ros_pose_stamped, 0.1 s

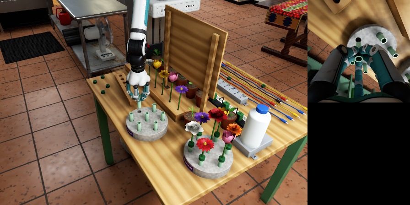R 488 -371 931, 0 0 -100, 100 -8 0, 13, tips 0 -13 147, 13 -4 146, 8 12 148, -9 12 147, -14 -5 146. Base. Camera 1276 -750 1578, -68 40 -61, 50 87 1
pose: {position: {x: 0.4883, y: -0.3707, z: 0.9309}, orientation: {x: -0.735, y: -0.678, z: -0.001, w: 0.002}}
gripper: {position: 0.0126}
thumb: {thumb_x: 0.0000, thumb_y: -0.0133, thumb_z: 0.1474}
index: {index_x: 0.0133, index_y: -0.0042, index_z: 0.1464}
middle: {middle_x: 0.0082, middle_y: 0.0117, middle_z: 0.1476}
ring: {ring_x: -0.0092, ring_y: 0.0122, ring_z: 0.1469}
little: {little_x: -0.0136, little_y: -0.0048, little_z: 0.1463}
base: {forward: 0.0000, left: 0.0000, turn_left: 0.000}

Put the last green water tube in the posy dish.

pose: {position: {x: 0.4881, y: -0.3713, z: 0.9275}, orientation: {x: -0.735, y: -0.678, z: -0.001, w: 0.002}}
gripper: {position: 0.0000}
thumb: {thumb_x: 0.0000, thumb_y: -0.0026, thumb_z: 0.1420}
index: {index_x: 0.0021, index_y: -0.0006, index_z: 0.1403}
middle: {middle_x: -0.0002, middle_y: -0.0013, middle_z: 0.1396}
ring: {ring_x: -0.0018, ring_y: 0.0004, ring_z: 0.1391}
little: {little_x: -0.0026, little_y: 0.0002, little_z: 0.1402}
base: {forward: -0.0002, left: -0.0001, turn_left: 0.000}
